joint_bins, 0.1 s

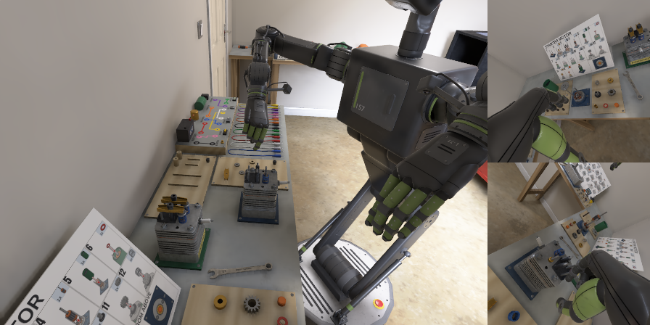R joints 108 65 -112 127 90 -42 -17, 403 -162 193, 21 -5 -98, 27 96 1, 18, tips 15 24 124, 16 70 125, 6 44 74, -10 40 66, -21 39 60. L joints 54 71 -16 123 76 -102 37, 405 344 339, 0 0 -100, -100 0 0, 96, tips 15 12 123, 21 -106 124, 4 -106 125, -13 -107 122, -28 -104 102. Torso joints 444. Base. Camera 780 530 652, -36 -74 -56, -90 43 2

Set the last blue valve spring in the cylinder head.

111 134 145 117 152 115 85 47 128 128 128 128 128 128 128 128 128 128 128 128 128 128 128 126 129 129 129 128 129 128 255 128 128 128 128 128 128 128 128 128 128 128 128 128 128 128 129 128 128 128
